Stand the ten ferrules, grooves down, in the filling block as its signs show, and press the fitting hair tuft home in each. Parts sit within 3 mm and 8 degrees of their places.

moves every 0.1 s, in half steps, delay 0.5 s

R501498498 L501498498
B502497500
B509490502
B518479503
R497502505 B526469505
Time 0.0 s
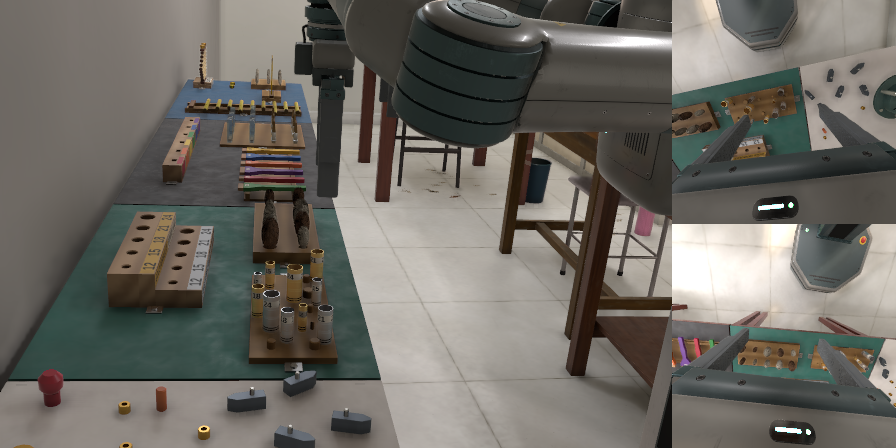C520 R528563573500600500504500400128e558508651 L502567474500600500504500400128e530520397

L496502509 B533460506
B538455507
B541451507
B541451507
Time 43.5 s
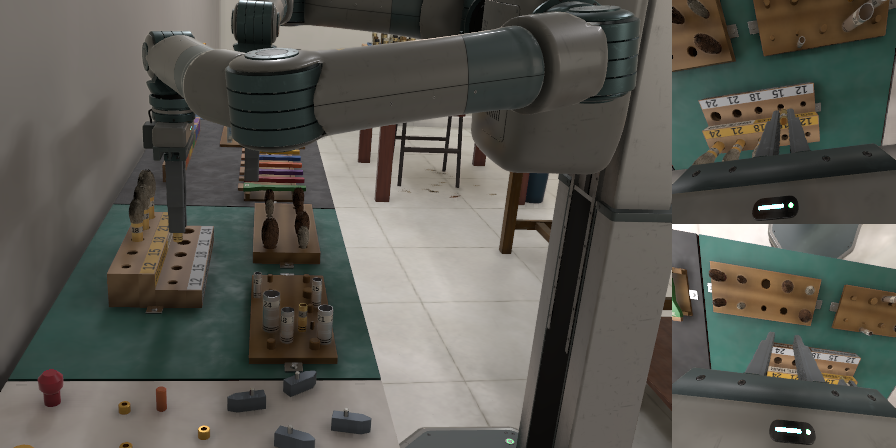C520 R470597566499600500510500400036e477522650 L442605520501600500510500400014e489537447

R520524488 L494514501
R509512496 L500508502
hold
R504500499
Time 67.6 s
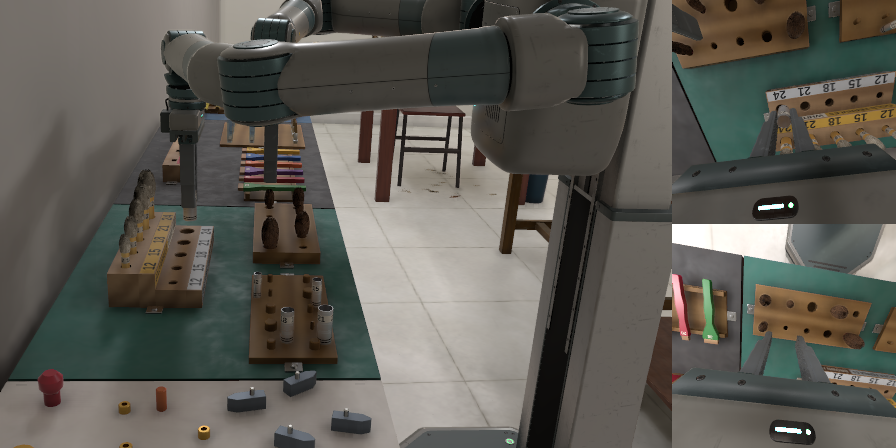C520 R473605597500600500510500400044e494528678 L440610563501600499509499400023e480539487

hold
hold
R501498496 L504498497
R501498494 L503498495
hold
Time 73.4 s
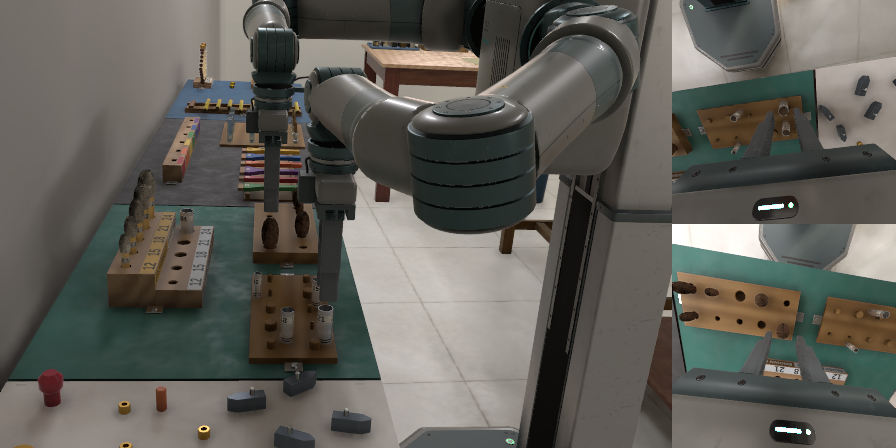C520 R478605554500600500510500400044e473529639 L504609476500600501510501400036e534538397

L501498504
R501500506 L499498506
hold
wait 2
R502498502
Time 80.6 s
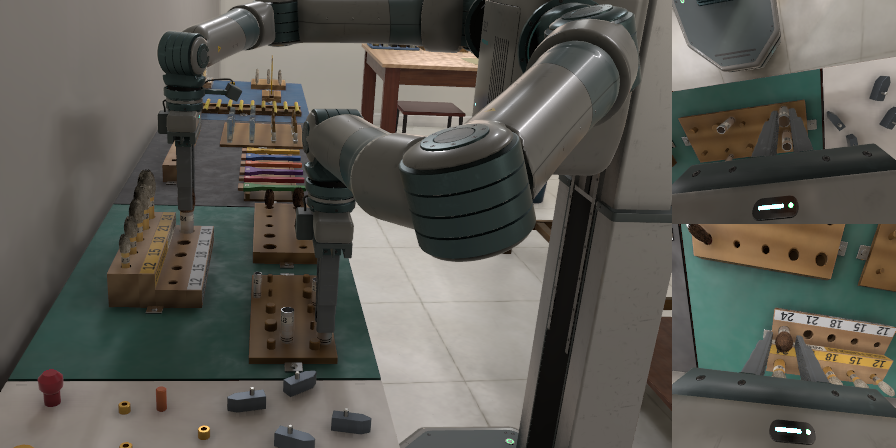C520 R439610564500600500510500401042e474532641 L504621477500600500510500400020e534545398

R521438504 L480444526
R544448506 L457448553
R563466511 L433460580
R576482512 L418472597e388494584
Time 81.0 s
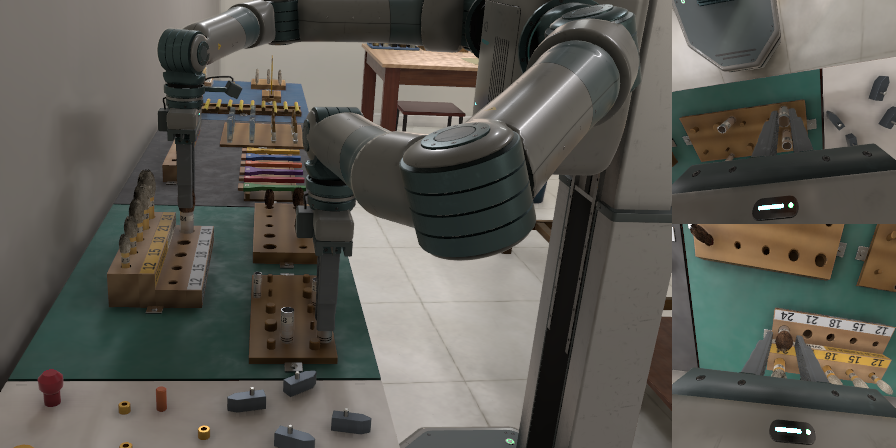C520 R439608564500600500510500400042e474531641 L504620477500600500510500400020e534544398

R583494511 L414482604
R587500510 L412486606
R588502512 L410490606
R590506512 L410492606
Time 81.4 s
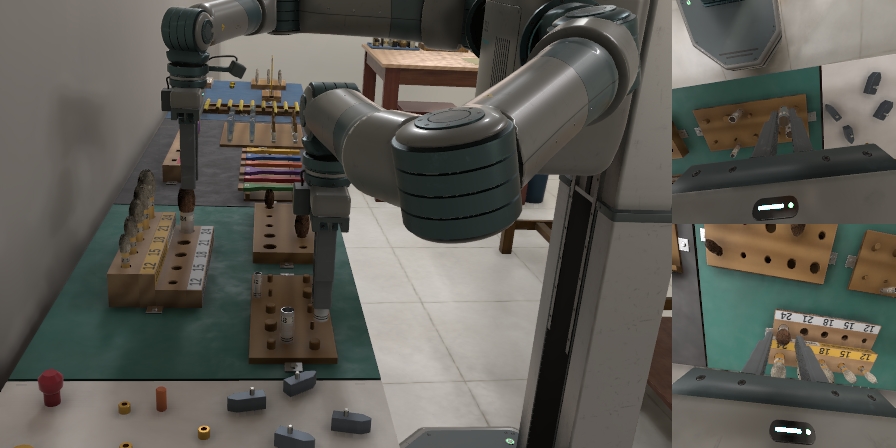C520 R442598564500600500510500401042e475525644 L500611481500600500510500400020e525541403

R588508512e508502521 L410496606
R587510510 L410496606
R587510510 L410498606
R587512510 L410498604
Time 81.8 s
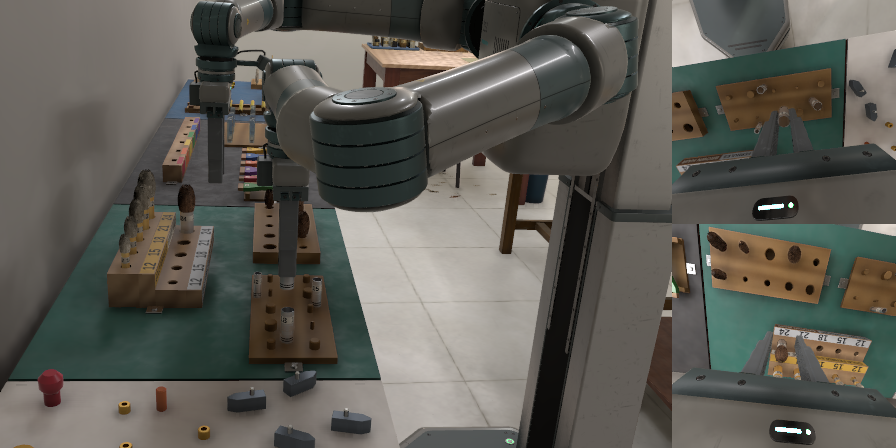C520 R454597566500600500510500400042e476525647 L487609495501600500510500400020e511540414

R585514511 L410500604
R581516509 L410500604
R574518506 L410504604
R564518506 L411506602
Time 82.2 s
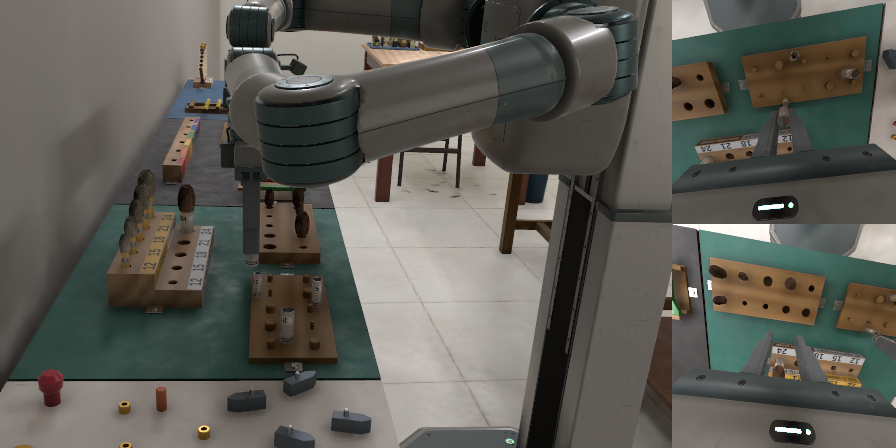C520 R468598567499600500510500401042e478525651 L472608513501600500510500401020e497541432

R550520505 L420512592
R535522504 L431516578
R522522500 L453522554
R512518498 L473524529
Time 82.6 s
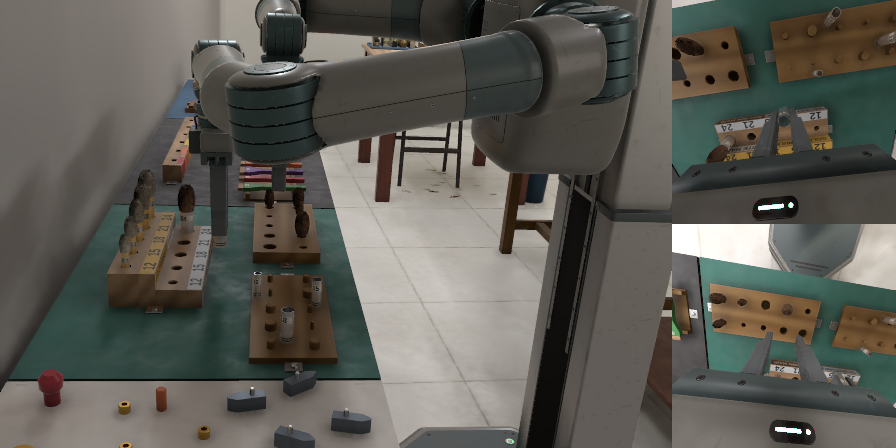C520 R483601569500600500510500400042e478528653 L456608532501600500510500400020e486541456

L488518510
hold
R502500500 L500502498
hold
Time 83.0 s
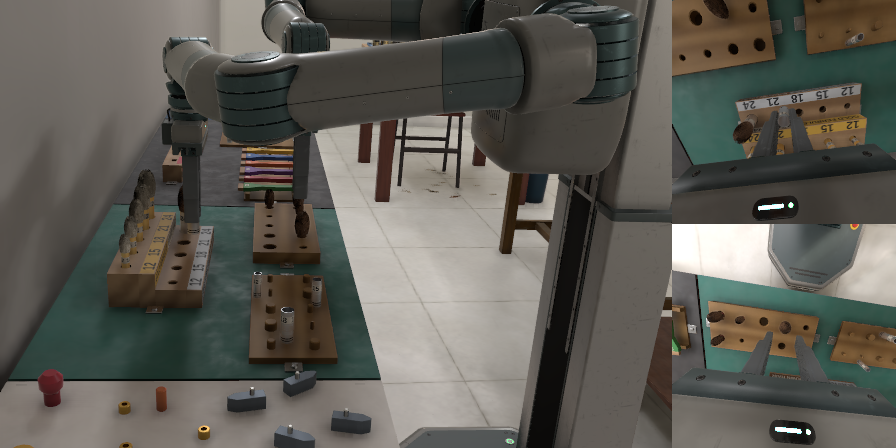C520 R490604570500600500510500400042e479530653 L444610546501600500510499400020e482541470

hold
hold
hold
R502498498
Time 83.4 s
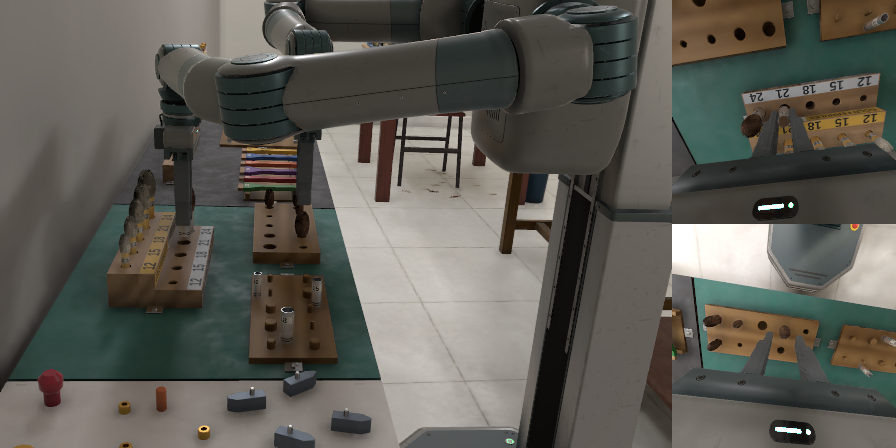C520 R491607570500600500510500400042e479532653 L440613550500600500510500400020e482542476

R503498495 L503498495
hold
R503498495
hold
R502498498
hold
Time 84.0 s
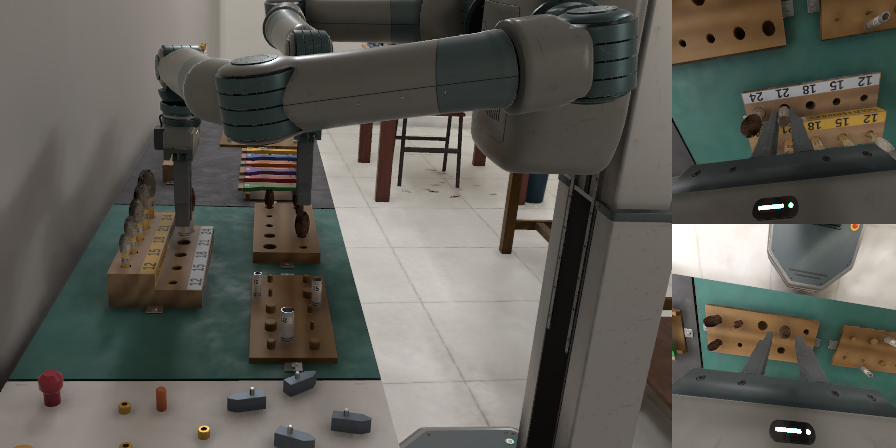C520 R491607570500600500510500400042e479532653 L440614550500600500510500400020e482542476

hold
R502514500e500504502 L502504498
R502532500 L502512498
R502558500 L502518498
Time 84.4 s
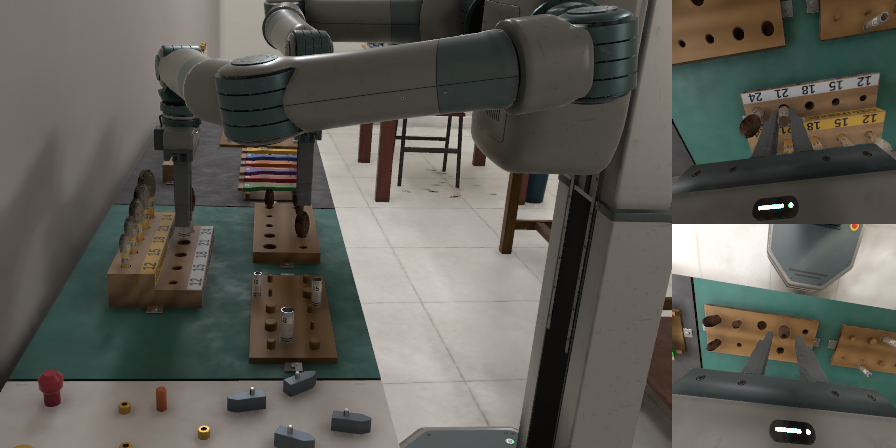C520 R491607570500600500510500400042e478532653 L440614549500600500510500400020e482542475

R502572498 L500520498
R502566498 L502520498
R502548498 L502522500
R502524500 L504522499
L504520497
hold
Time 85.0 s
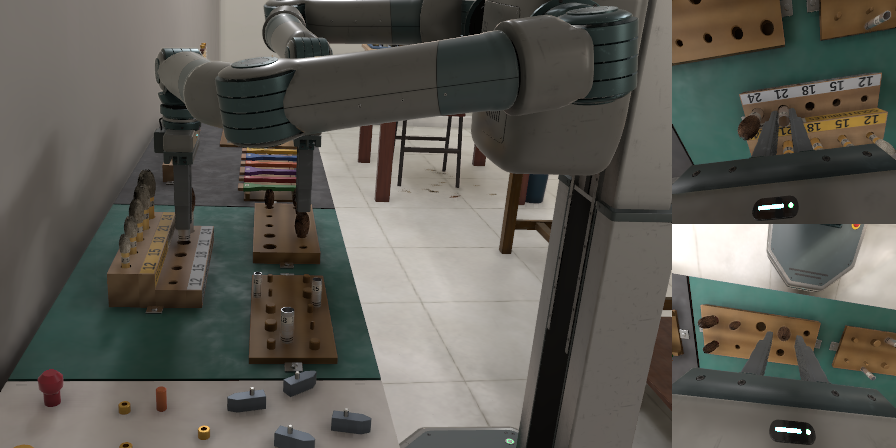C520 R491611570500600500510500401042e478534653 L440615549500600500510500400020e482544475

L502504498
hold
hold
hold
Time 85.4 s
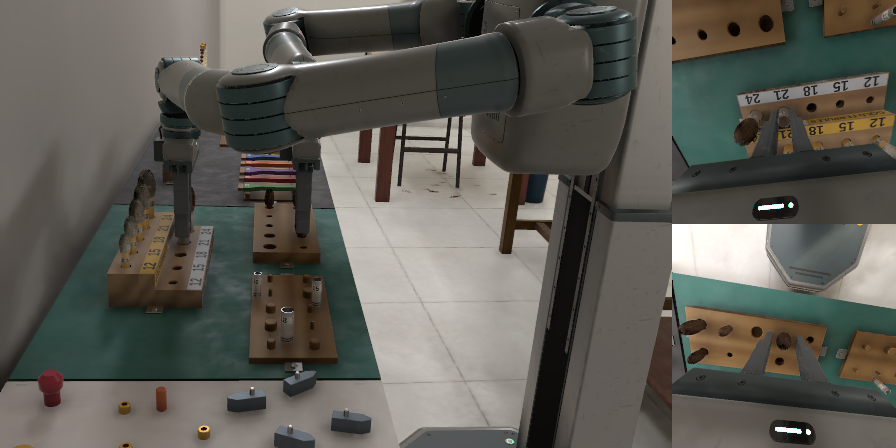C520 R491621570500600500510500401042e479541652 L440620549500600500510500400020e482546475

R502498498500500500460 L502498498500500500513
R502498498500500500460
R502498498500500500470
hold
L502492500
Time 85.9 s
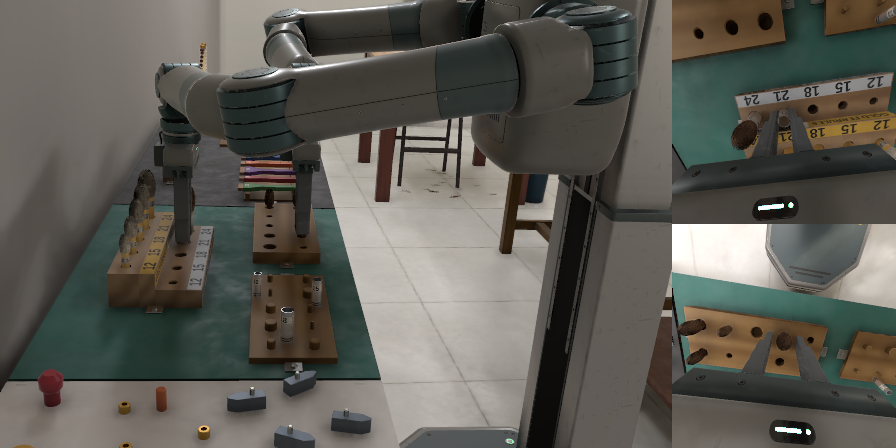C520 R491621570500600500510500400042e479541652 L440621549500600500510500400020e482546476

L502484500
R502494498 L502470500
R502486498 L504456499
R502470498 L513446483
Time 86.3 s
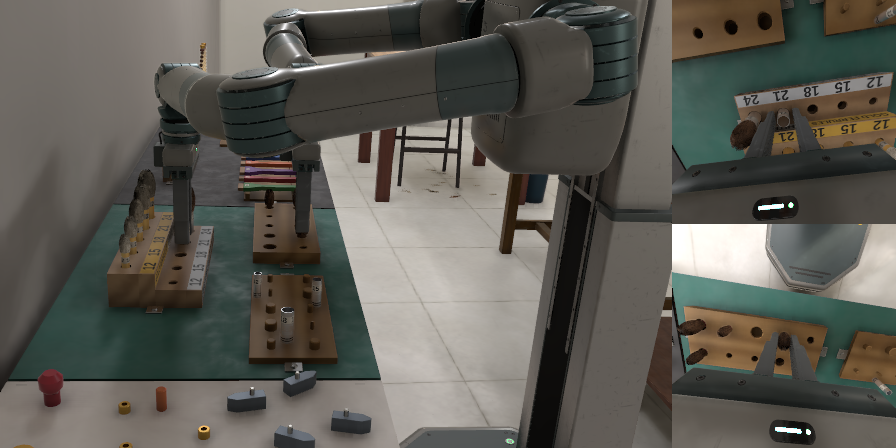C520 R491621570500600500510500401021e479541652 L440621549500600500510500400033e482546476

R502450498 L532444455
R493432493 L555448423
R473418487 L573458399
R447410475501500504500 L585470387
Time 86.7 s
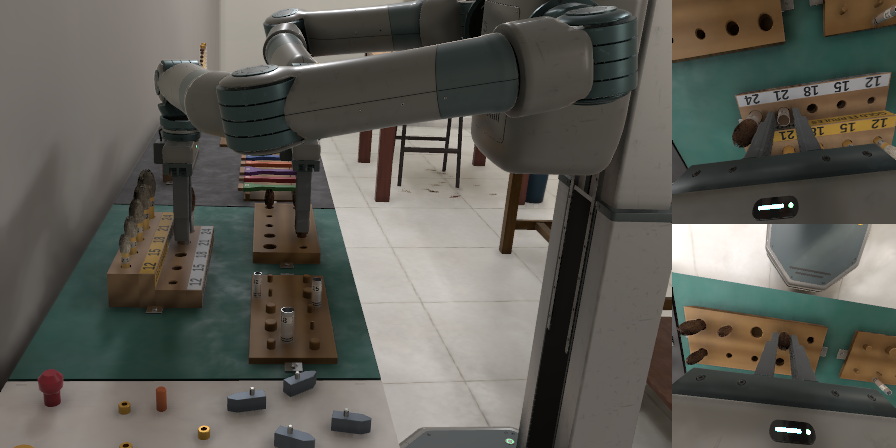C520 R491621570500600500510500401020e479541652 L440619549500600500510500400033e482545476

R427408469e485434476 L585482380
R410458464e484464470 L583490379
R401470461 L583494379
R401484460 L585494380
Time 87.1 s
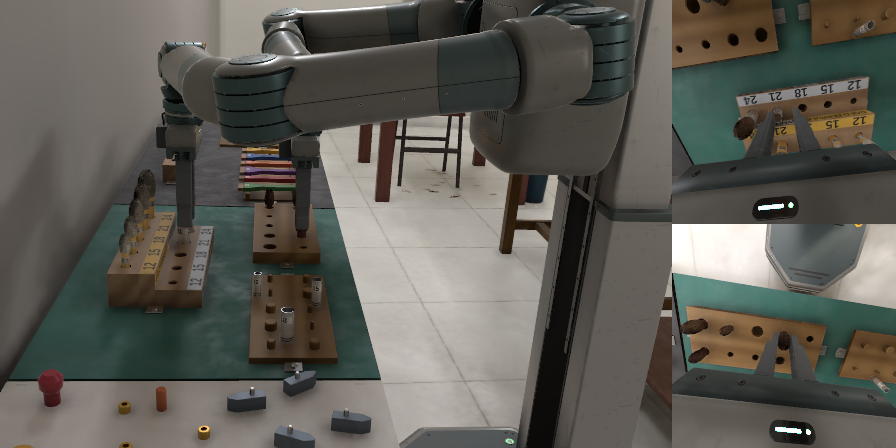C520 R491618570501600500510500400020e479540653 L443611544500600500510500400033e483541468

R399474460 L585492380
R399472460 L587492380
R399476460 L587496378e587490388
R399480460 L587498378
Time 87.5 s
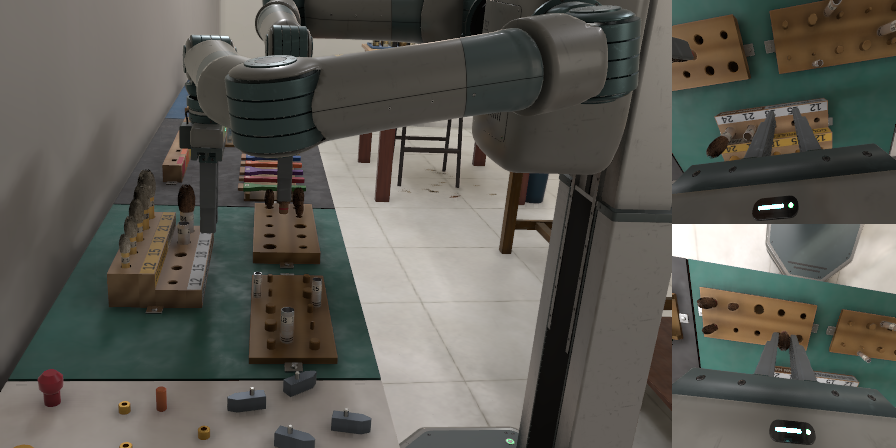C520 R478604565500600500510500400020e476529648 L458606523499600500510500400033e491540441

R401484461 L585502380
R412492466 L583506387
R425500471 L573510399
R447508479 L557514422
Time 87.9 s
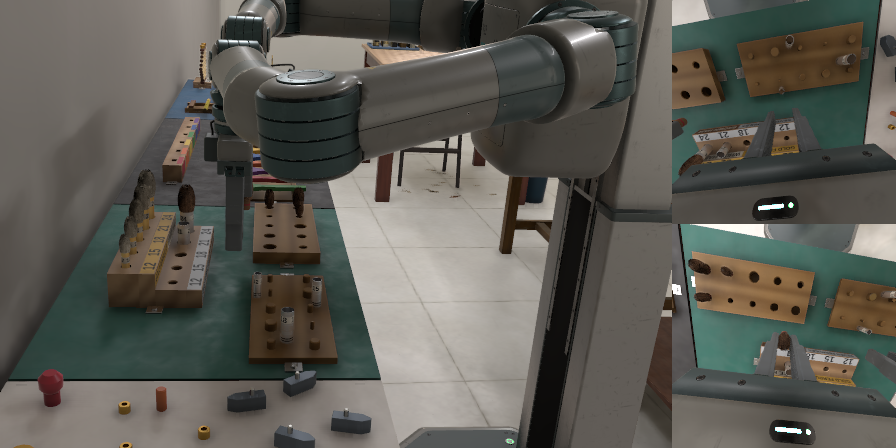C520 R464601559501600500510500400020e474527643 L470605506499600500510501400033e500539426

R470516489 L539522450
R487516496 L522520476
R496512501 L511514492
hold
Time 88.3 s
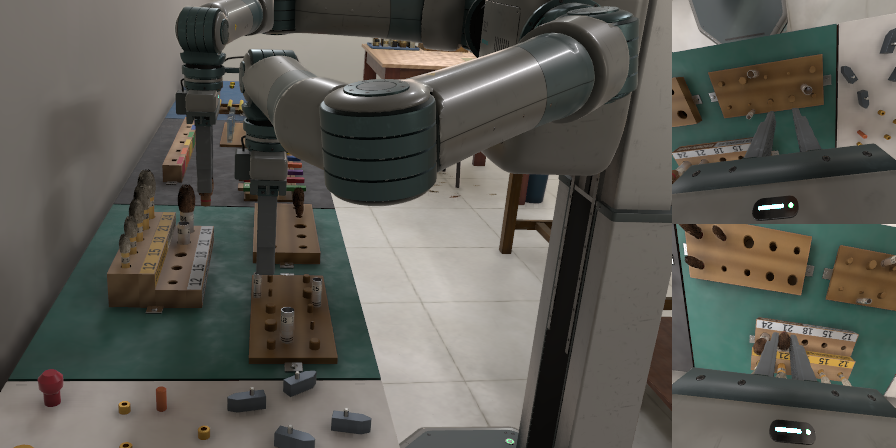C520 R446598552501600500510500400020e471526631 L485606484499600501510501400033e522538405

hold
hold
hold
hold
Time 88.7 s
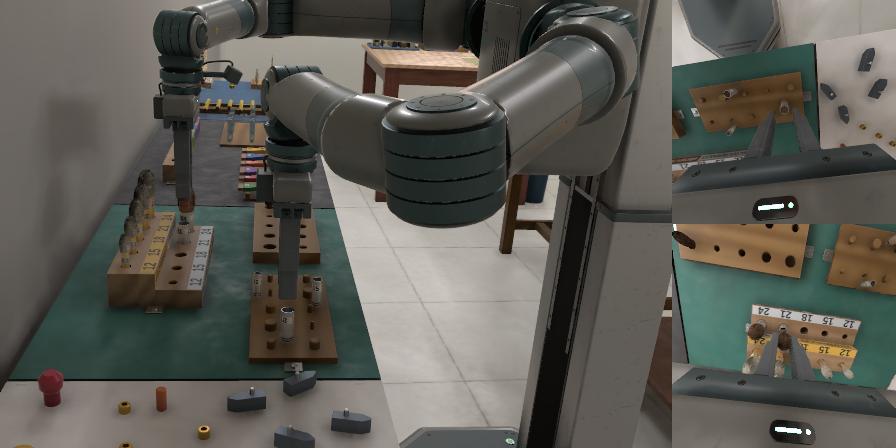C520 R440600549500600500510500400021e471527629 L491609476500600500510500400033e529539400

hold
R501498506 L499498506
hold
hold
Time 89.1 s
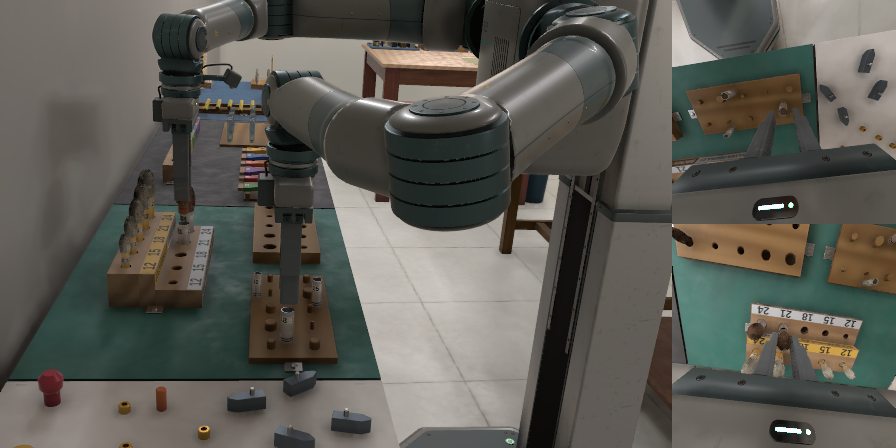C520 R440601549500600500510500400023e470527629 L491610475500600500510500400033e529539399

hold
hold
R502510502 L502512502
R500524502 L502530502
R501532504 L502552502
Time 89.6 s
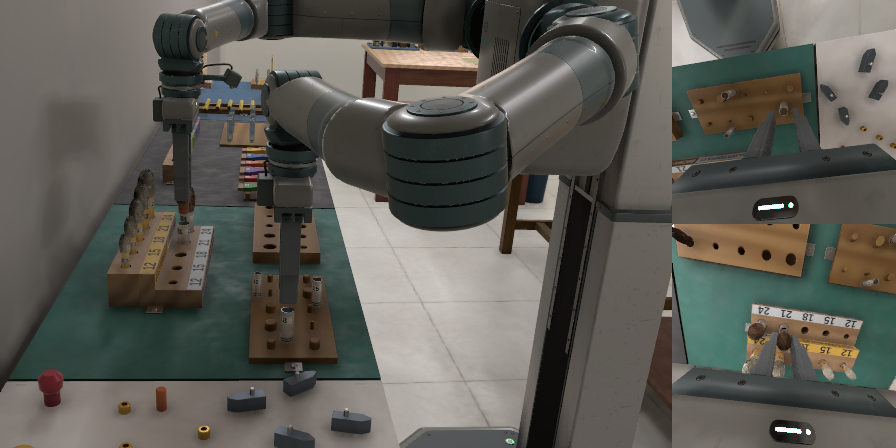C520 R440601550500600500510500400024e471527629 L491610476500600500510500400033e529539400

R500534502 L502562502
R502536502 L502556502e499526506
R502540502 L502540502e499516504
R502546502
R502550502 L500508502
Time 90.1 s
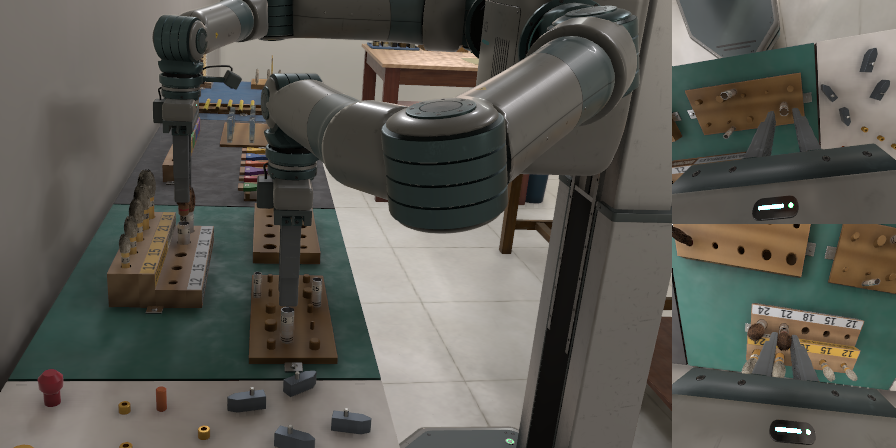C520 R440603550500600500510500400024e471529629 L491613476500600500510500400033e529541400

R502538502
R503534504
R503520504 L498500500
R503508504
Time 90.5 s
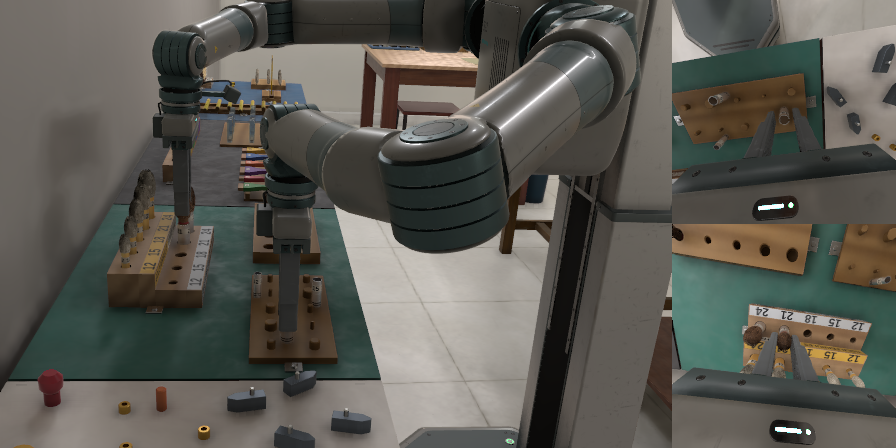C520 R440609550500600500510500400024e471532629 L491621476500600500510500400033e529545401

R503504504
hold
hold
hold
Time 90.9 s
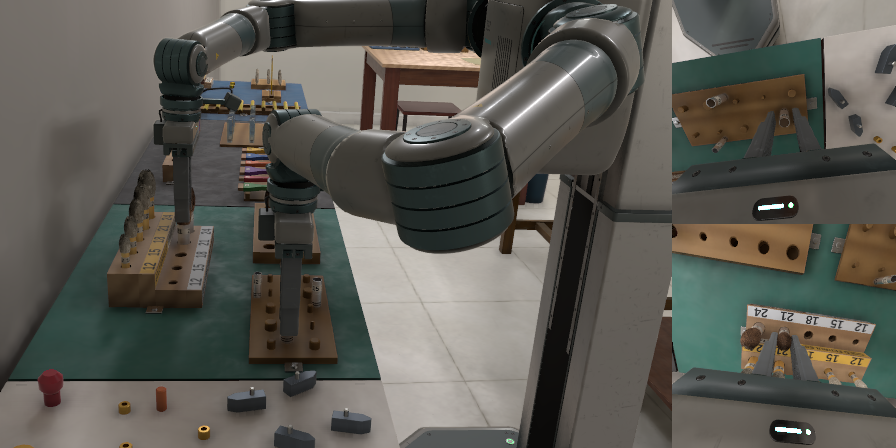C520 R440611550500600500510500400024e471534628 L492622476500600500510500400033e529545401

hold
hold
R502502502500500500511
R502500502500500500515 L500498502500500500467
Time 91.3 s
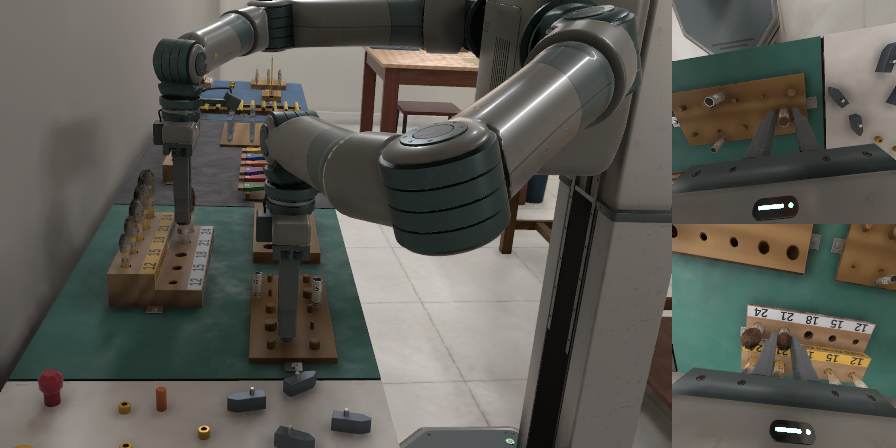C520 R440611550500600500510500400024e471533628 L491623476500600500510500400033e529545401

hold
L502498502
R502494502
R502494502 L502498502
R500486502 L502490502
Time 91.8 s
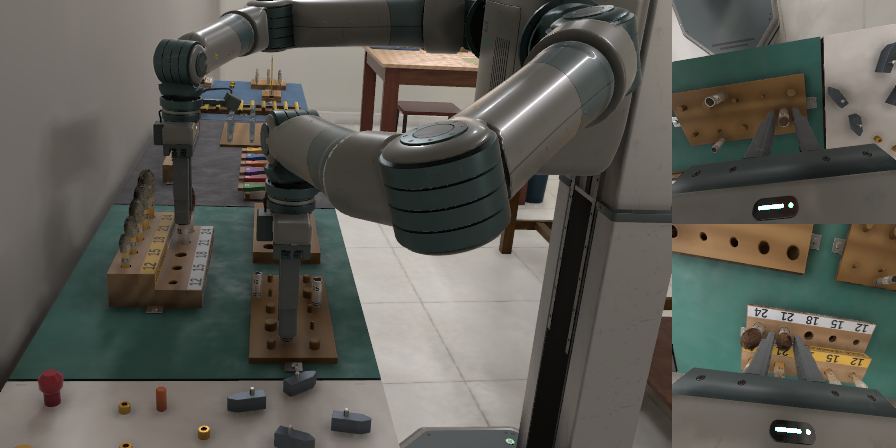C520 R440612550500600500510500400039e471534628 L491622476500600500510500400027e529545401

R500476502 L500480502
R502456502 L502462502
R505440505500500500497 L499448506
R513418514500500500497 L482444526
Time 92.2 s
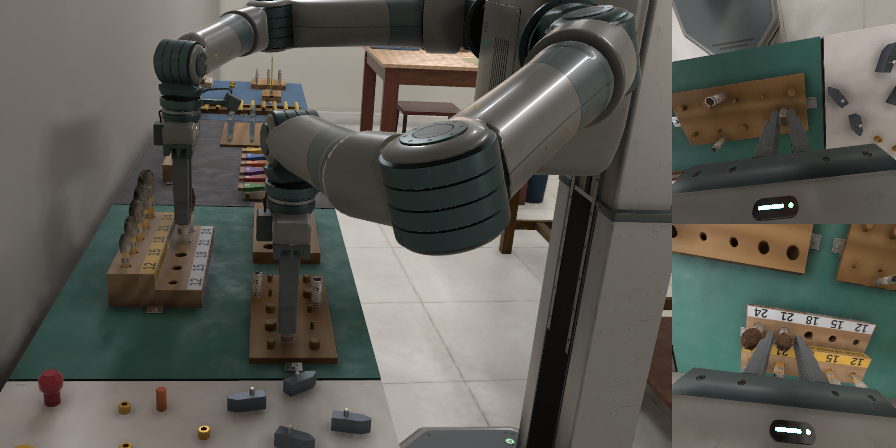C520 R440611550500600500510500400039e471533629 L491622476500600500510500400017e529545400

R524406530 L462446550
R543414557 L443460574
R562436580e524460587 L429470591
R576466600 L423480600
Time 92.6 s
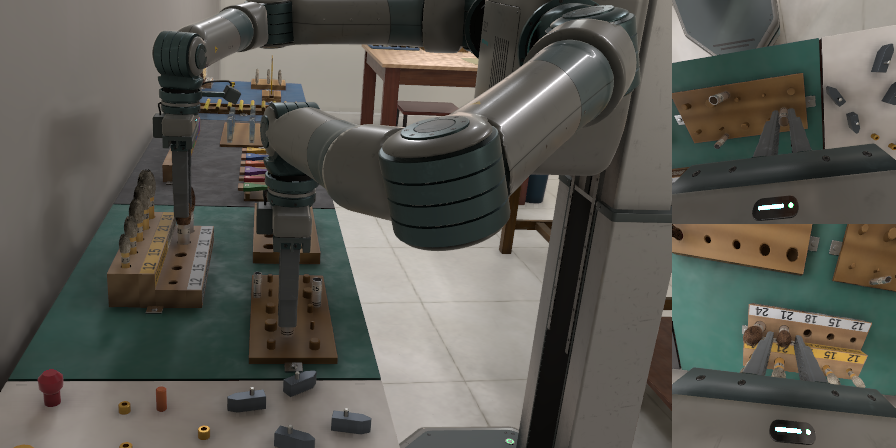C520 R440607550500600500510500400039e471532629 L491619476500600500510500400017e529544400

R583486607 L421486602
R587506608 L421492600
R587516608 L421494600e417498601
R587526608 L419496601
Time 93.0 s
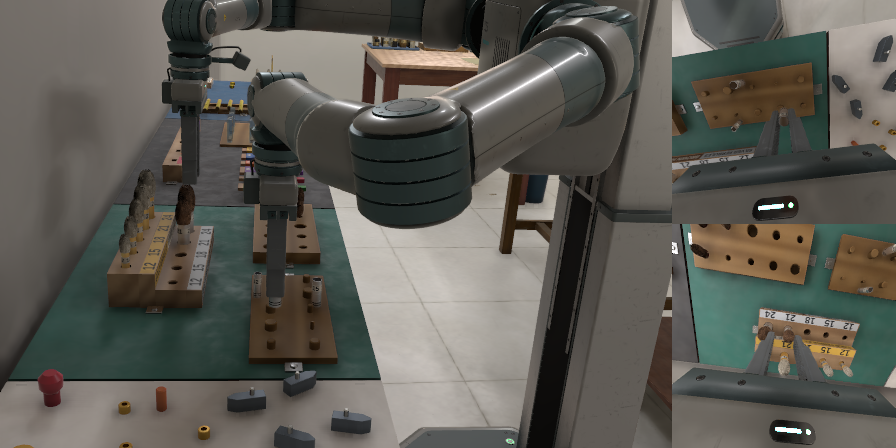C520 R444593555499600500510500400036e472524634 L485611483500600500510500400017e522541405

R587530608 L419498601
R587534606 L419498601
R587534606e574518602 L419500601
R584536602e578514599 L421502600
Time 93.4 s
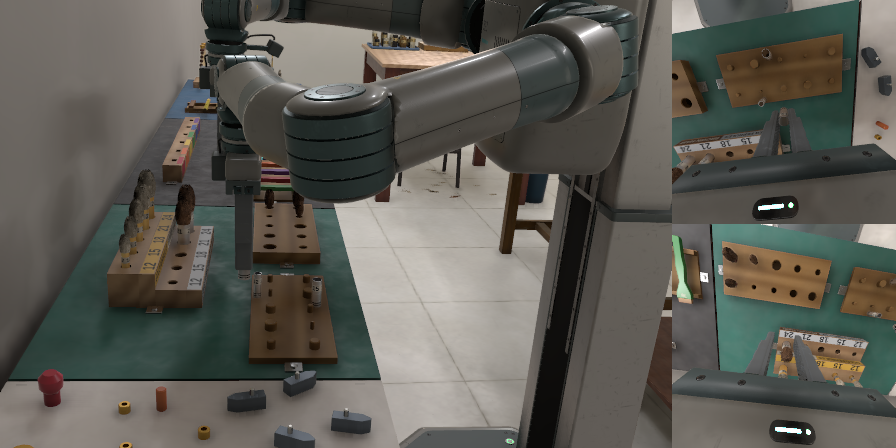C520 R457591572499600500510500400036e478521652 L471609500501600500510500400017e506541420

R581538599 L424506596
R573540588 L432512584
R563540574 L444516569
R544538549 L462522546
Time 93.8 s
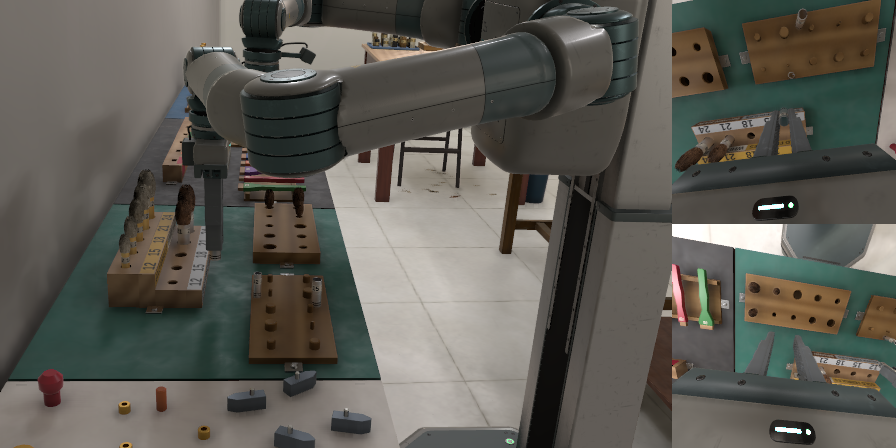C520 R471596589499600500510500400036e488524670 L458609516501600500510500400017e494541437

R525532526 L480524524
R512520510 L491518508
L498510500
hold
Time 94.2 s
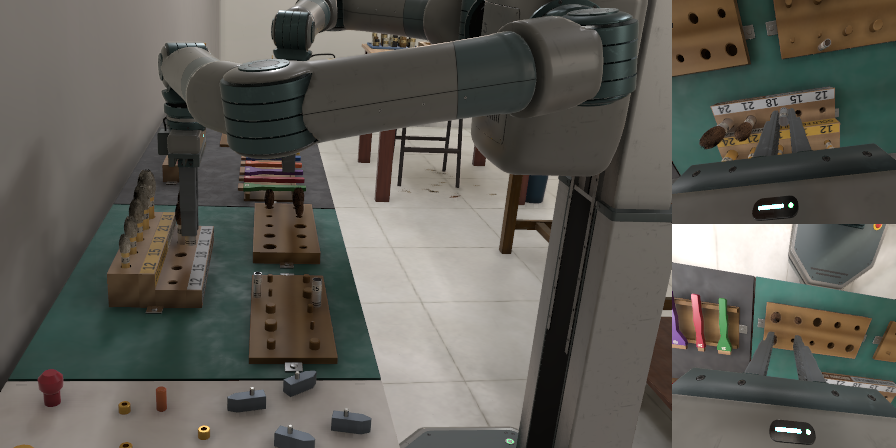C520 R484603607499600500510500400036e505528689 L444611533501600500510500400017e485541458

hold
hold
hold
hold
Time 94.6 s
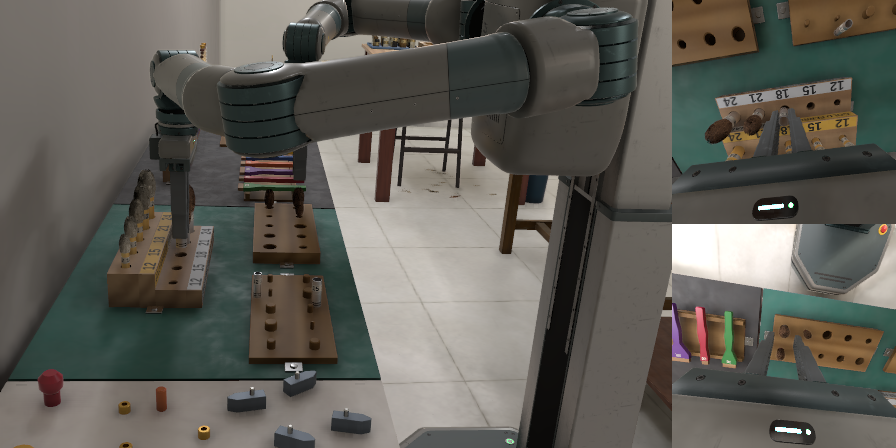C520 R487608611500600500510500400036e508530692 L441614536500600500510500400017e484543462

R501498494 L503498493
hold
hold
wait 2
R502514498 L502506498
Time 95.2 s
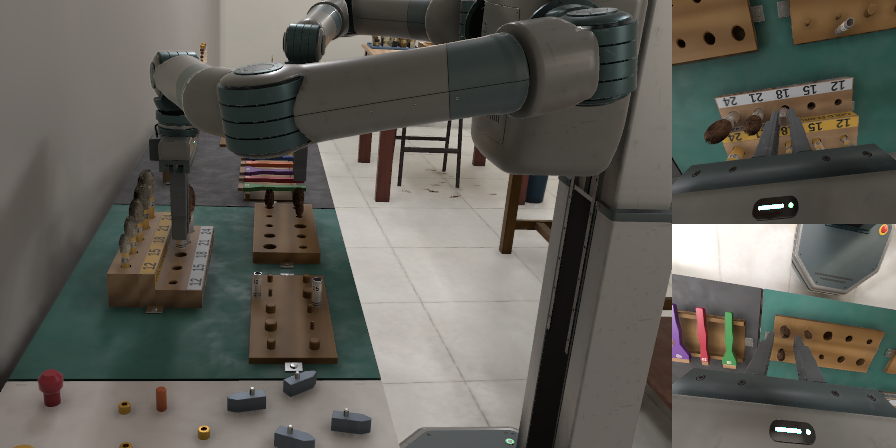C520 R487608611500600500510500400036e509530692 L442614536500600500510500400017e484543462

R504532497 L500512498
R504556497 L500518498
R502568500 L502520498
R502560500 L502522498
R502542500 L504522497
